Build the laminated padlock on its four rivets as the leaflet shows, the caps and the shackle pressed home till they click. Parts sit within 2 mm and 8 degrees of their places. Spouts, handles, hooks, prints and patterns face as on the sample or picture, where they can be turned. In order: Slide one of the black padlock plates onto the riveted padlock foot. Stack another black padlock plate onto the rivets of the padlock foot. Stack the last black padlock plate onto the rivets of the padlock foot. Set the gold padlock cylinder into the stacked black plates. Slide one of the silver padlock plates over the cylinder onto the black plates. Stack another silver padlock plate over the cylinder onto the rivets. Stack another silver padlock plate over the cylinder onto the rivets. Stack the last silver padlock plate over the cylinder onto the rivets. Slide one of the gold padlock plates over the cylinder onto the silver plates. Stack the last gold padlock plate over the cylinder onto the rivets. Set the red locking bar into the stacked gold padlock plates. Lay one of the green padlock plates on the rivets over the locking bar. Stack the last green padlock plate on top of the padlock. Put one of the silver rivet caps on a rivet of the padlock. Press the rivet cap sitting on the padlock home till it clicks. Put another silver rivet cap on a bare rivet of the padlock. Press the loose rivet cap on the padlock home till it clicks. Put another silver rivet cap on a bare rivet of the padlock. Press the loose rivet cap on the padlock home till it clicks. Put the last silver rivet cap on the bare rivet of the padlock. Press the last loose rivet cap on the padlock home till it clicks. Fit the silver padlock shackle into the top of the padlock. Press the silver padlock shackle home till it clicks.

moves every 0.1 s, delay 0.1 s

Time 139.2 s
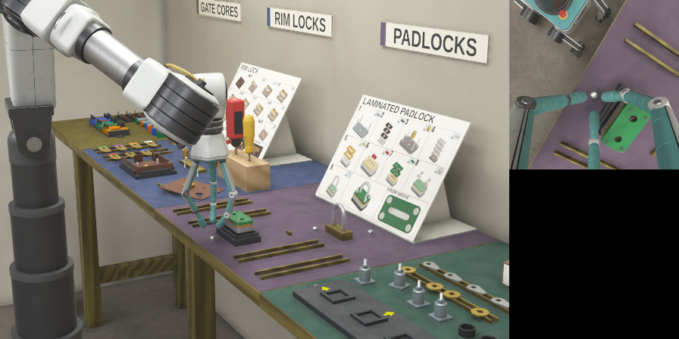C516 R474649673500600501589500546024t500481700i516509699m484509700e468567583

R499518501
R499514500
R499508500
hold
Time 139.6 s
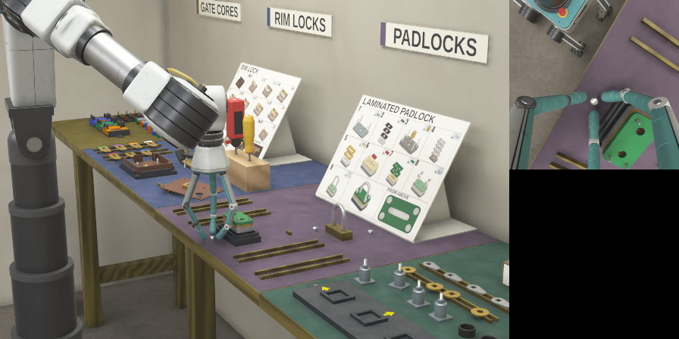C516 R474656673500600500589500546024t500481700i516509699m484509700e467569584

hold
Rt500504500i498499500m503498500
Rt500506500i496498500m505497500
Rt500506500i496498500
